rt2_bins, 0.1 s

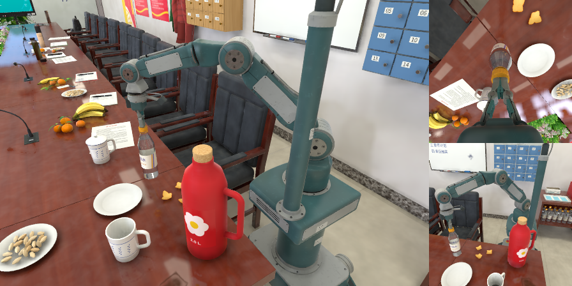R 451 441 241, 0 1 -100, -80 60 0, 0. Base. Camera -476 666 694, 74 -43 -51, -51 -86 -2

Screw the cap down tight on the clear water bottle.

0 128 128 127 127 128 90 253 128 128 128
